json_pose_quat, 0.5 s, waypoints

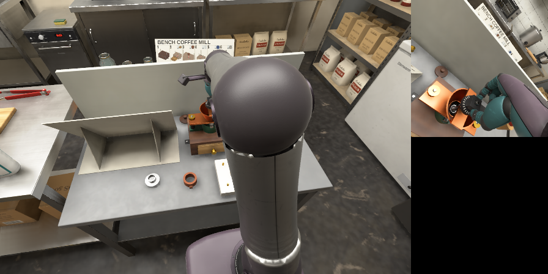R 598 23 1003, 1 -13 -99, 100 3 1, 9, tips 16 30 124, 16 64 125, 7 45 63, -10 43 56, -22 42 51. Base. Head -9 50. Camera 18 142 1484, 63 -10 -77, -15 -99 0
{"arm": {"position": [0.598, 0.023, 1.003], "rotation": [0.050, 0.696, 0.715, -0.045], "gripper": 0.009, "thumb": [0.016, 0.030, 0.124], "index": [0.016, 0.064, 0.125], "middle": [0.007, 0.045, 0.063], "ring": [-0.010, 0.043, 0.056], "little": [-0.022, 0.042, 0.051]}, "base": [0.000, 0.000, 0.000], "head": [-0.156, 0.873]}

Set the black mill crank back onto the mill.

{"arm": {"position": [0.598, 0.024, 0.998], "rotation": [0.051, 0.696, 0.715, -0.045], "gripper": 0.000, "thumb": [0.020, 0.060, 0.111], "index": [0.021, 0.034, 0.111], "ring": [-0.010, 0.042, 0.057], "little": [-0.021, 0.041, 0.052]}}
